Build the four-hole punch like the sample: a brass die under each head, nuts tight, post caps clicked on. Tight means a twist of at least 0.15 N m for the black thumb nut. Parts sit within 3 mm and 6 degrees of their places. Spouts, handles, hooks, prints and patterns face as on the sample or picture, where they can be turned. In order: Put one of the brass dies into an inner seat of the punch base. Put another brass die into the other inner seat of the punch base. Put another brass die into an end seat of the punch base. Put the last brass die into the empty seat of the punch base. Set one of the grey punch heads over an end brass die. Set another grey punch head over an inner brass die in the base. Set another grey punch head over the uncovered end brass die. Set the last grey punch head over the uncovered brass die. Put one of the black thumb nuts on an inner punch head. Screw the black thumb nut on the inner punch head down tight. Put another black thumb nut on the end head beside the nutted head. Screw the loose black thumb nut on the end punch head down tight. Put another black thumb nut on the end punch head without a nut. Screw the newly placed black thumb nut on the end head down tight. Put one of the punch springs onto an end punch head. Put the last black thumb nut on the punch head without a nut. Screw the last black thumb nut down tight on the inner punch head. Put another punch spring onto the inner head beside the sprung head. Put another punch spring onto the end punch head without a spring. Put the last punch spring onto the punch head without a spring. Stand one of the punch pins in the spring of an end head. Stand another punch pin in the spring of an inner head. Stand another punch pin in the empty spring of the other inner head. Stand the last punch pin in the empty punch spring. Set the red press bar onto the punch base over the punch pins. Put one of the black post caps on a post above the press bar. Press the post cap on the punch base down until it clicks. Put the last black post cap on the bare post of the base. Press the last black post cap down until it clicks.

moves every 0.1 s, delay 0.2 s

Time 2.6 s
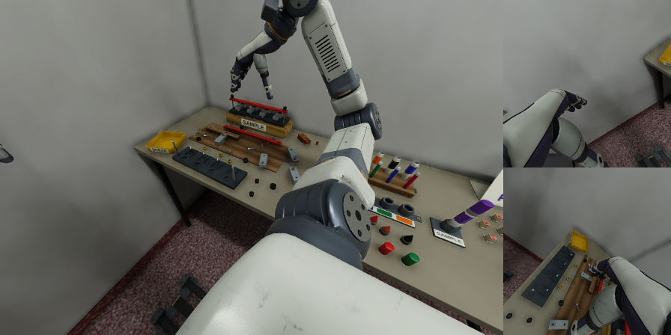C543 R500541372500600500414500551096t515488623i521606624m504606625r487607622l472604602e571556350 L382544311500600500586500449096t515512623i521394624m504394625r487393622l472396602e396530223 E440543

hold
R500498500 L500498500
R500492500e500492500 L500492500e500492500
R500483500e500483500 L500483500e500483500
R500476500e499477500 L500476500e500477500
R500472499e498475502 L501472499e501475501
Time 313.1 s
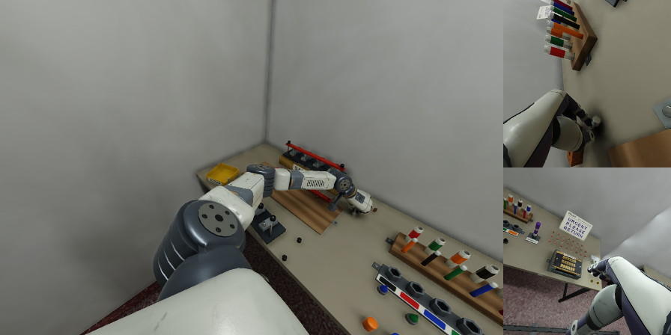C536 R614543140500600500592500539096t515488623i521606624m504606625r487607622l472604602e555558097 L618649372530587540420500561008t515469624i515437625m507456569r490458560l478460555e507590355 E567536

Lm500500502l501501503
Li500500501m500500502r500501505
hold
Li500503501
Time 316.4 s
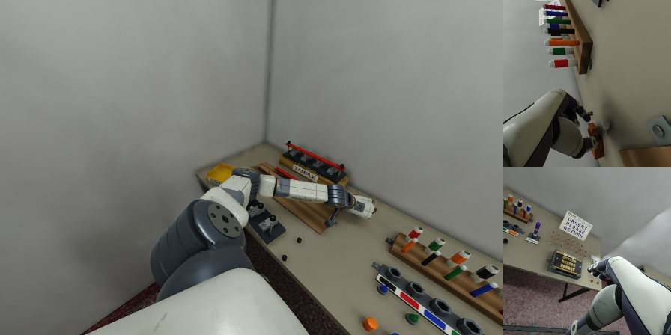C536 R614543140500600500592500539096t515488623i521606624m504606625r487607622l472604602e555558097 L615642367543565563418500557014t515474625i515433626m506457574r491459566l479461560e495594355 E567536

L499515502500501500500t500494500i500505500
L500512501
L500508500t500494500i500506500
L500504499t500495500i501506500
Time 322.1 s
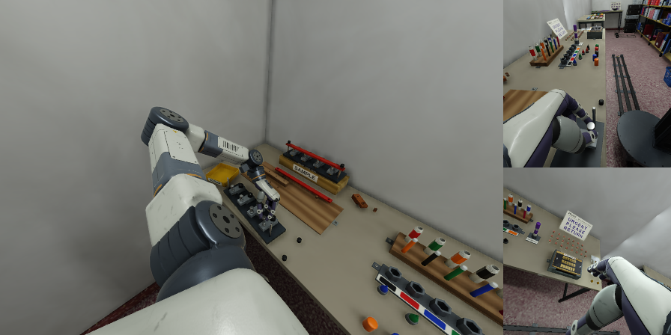C536 R614543140500600500592500539096t515488623i521606624m504606625r487607622l472604602e555558097 L513630349479584450409502541002t516465624i516441625m506455563r490457556l478458551e443546355 E567536

L500502500
L500502499
L500503499
L500503500
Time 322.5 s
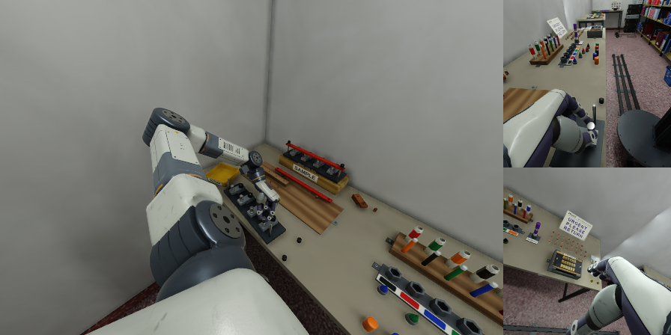C536 R614543140500600500592500539096t515488623i521606624m504606625r487607622l472604602e555558097 L512631349479584450409502541002t516465624i516441625m506455563r490457556l478458551e443546355 E567536

L500504500
L500505500
L500506500
L500506500
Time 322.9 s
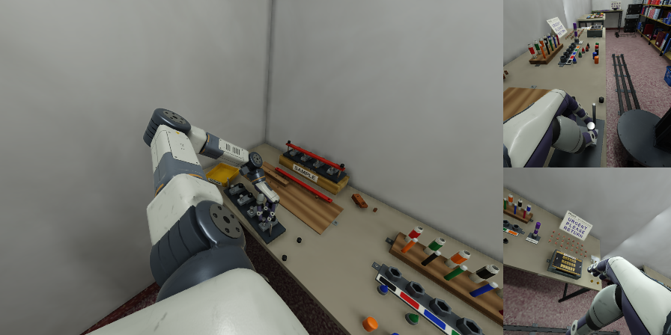C536 R614543140500600500592500539096t515488623i521606624m504606625r487607622l472604602e555558097 L512633349479584450409502541002t516465624i516441625m506455563r490457556l478458551e444547356 E567536

L500504500
hold
hold
Lt502488496i502512496
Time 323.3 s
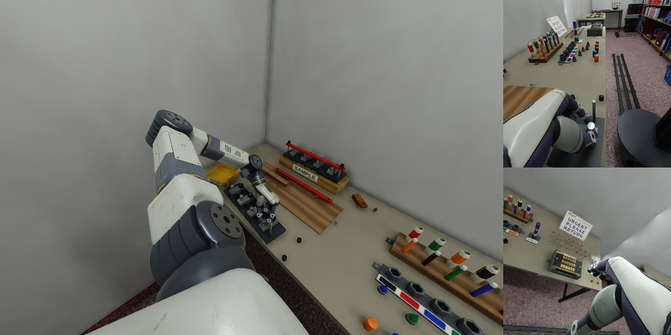C536 R614543140500600500592500539096t515488623i521606624m504606625r487607622l472604602e555558097 L512635349479584450409502541002t516465624i516441625m506455563r490457556l478458551e444548356 E567536

Lt500497499i500503499
Lt500501500i500499500
Lt500503500i499497500
Lt500504500i500496500
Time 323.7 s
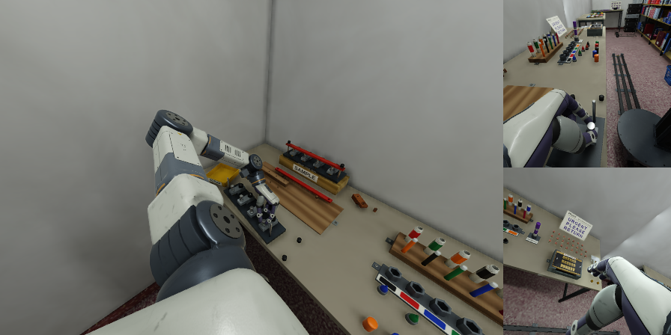C536 R614543140500600500592500539096t515488623i521606624m504606625r487607622l472604602e555558097 L512635349479584450409502541003t516466624i516440626m506455563r490457556l478458551e444548356 E567536

hold
Lt500503500i500498500m500501503r500502502l500501502
Lm500500504r500501503l500501503
Lm500503506r500502507l501502506
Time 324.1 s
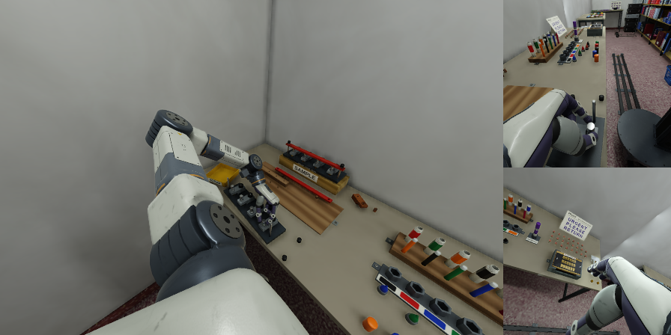C536 R614543140500600500592500539096t515488623i521606624m504606625r487607622l472604602e555558097 L512635349479584450409502541009t515470624i516436626m506455563r490457556l478458551e444548356 E567536

Li499500500m500501507l501501504
L500498500m500500504l500500503
L500488500m500499504r500500502l500500502
L500478500r500500502
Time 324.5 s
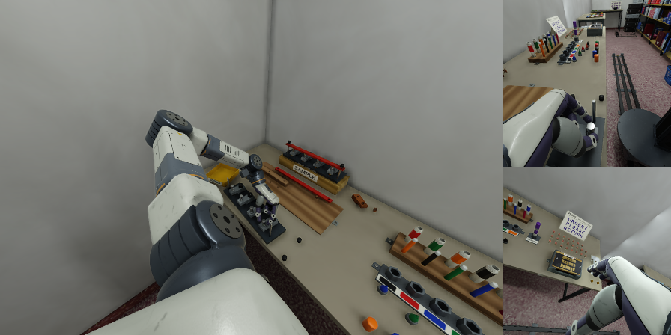C536 R614543140500600500592500539096t515488623i521606624m504606625r487607622l472604602e555558097 L512635349479584450409502541010t515471624i515435626m506458570r490460562l478460556e444548356 E567536

L500474500r500500502
L500476500m500499502r500500502l501500501
L500485500l501500501
L500495500
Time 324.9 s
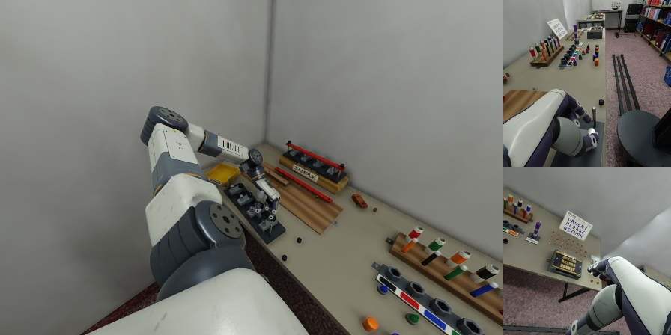C536 R614543140500600500592500539096t515488623i521606624m504606625r487607622l472604602e555558097 L513626349479584450409502541010t515471624i515435626m506457573r490460565l478460558e441544354 E567536

Ll500501501
hold
hold
Lt500502500i500497500m500500501
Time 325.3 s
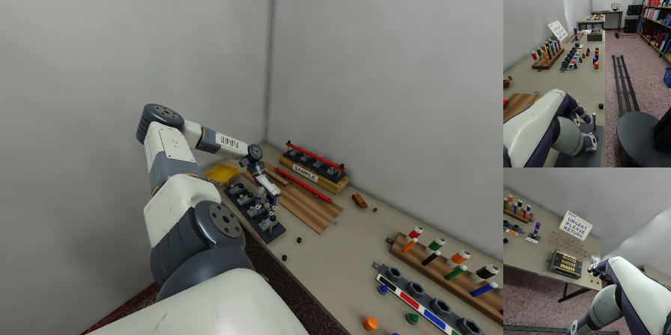C536 R614543140500600500592500539096t515488623i521606624m504606625r487607622l472604602e554558097 L512624349479584450409502541011t515471624i515435626m507456574r490460566l478461559e441543353 E567536

Lt499511502i500486502m499499513
Lt499525502i502475502m498486535
Lt500534499i505468499m498459546
Lt501530497i505474497m498442535
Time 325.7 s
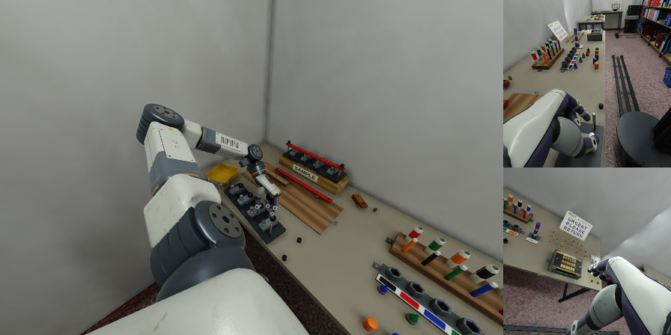C536 R614543140500600500592500539096t515488623i521606624m504606625r487607622l472604602e555558097 L512624349479584450409502541029t515482626i515421628m506455590r490460566l478461560e441543354 E567536

Li507484497m502457517
Lt500508498m502474502
hold
hold
